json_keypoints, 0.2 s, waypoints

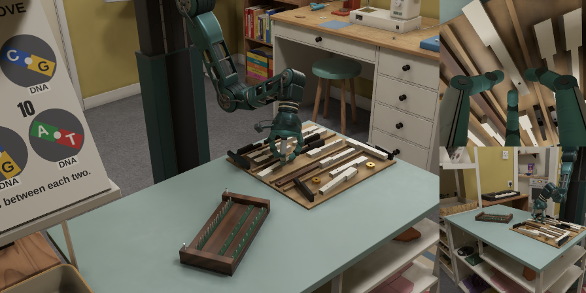R 483 9 39, -7 -1 -100, -60 80 4, 34, tips 0 -24 152, 25 14 153, -20 12 153. Base. Camera 1479 -984 836, -71 53 -47, 62 78 -6
{"arm": {"points": [491.3, 10.1, 158.8, 498.7, -12.5, 38.1, 466.5, 30.5, 40.1], "thumb": [0.0, -23.6, 152.2], "index": [24.9, 14.4, 152.5], "middle": [-20.2, 11.6, 152.8]}, "base": [0.0, 0.0, 0.000]}

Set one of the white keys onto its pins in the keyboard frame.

{"arm": {"points": [491.6, 8.7, 164.8, 498.4, -12.9, 44.2, 467.5, 28.2, 46.1], "thumb": [0.0, -23.2, 152.2], "index": [21.0, 12.6, 152.9], "middle": [-20.1, 11.5, 152.8]}}
